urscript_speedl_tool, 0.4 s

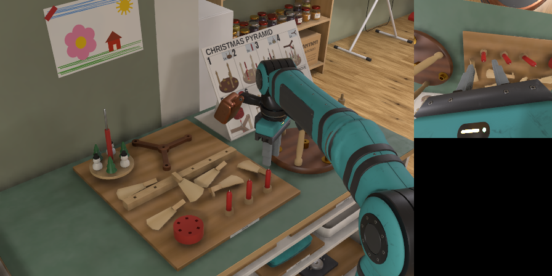R 164 721 1020, 1 100 0, -52 0 -86, 40. Camera 848, 0 55 84, 100 0 0

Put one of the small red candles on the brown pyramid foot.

speedl(in_tool([0.000, 0.002, 0.010, 0.00, 0.00, 0.00]), a=5)
rq_move(163)
